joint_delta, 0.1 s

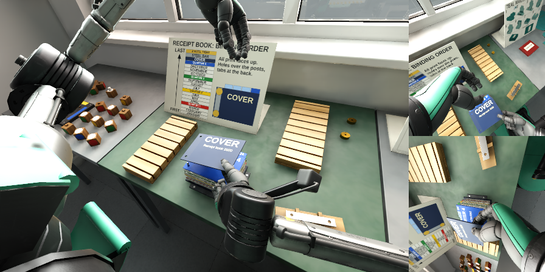R joints 77 7 -94 119 24 -78 -126, 369 211 877, 58 80 -15, 6 -22 -97, 0, tips 15 41 124, 23 54 125, 7 53 125, -10 43 56, -22 42 50. L joints 96 62 -56 88 103 -97 38, 515 268 1078, -40 -44 -80, -91 11 40, 16, tips 15 -31 124, 24 -62 126, 6 -62 125, -10 -40 66, -21 -39 60. Torso joints 191. Base. Head 38 36. Camera 151 54 1240, 52 50 -69, 60 -79 -12

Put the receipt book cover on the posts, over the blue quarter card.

R502499497496506501492500t503521490i498489496m499490495r500500500l500500500 L500500500500500500500499t500499500i500499500m500501500r500500500l500500500 B500500500
